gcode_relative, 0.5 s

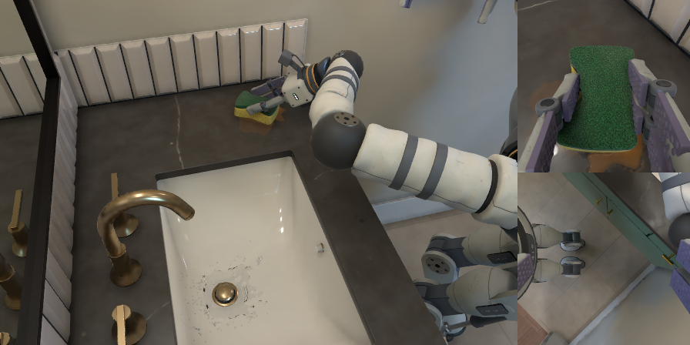R 283 -13 1097, -4 43 -90, 100 -1 -5, 120. L 605 69 831, 79 17 -58, 21 -98 0, 44. Camera 194 767 1475, 34 -58 -74, -86 -51 0

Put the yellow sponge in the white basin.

T2 G91 G1 X-30.5 Y23.3 Z-0.3 A0.0 B0.0 C2.8 S41.7
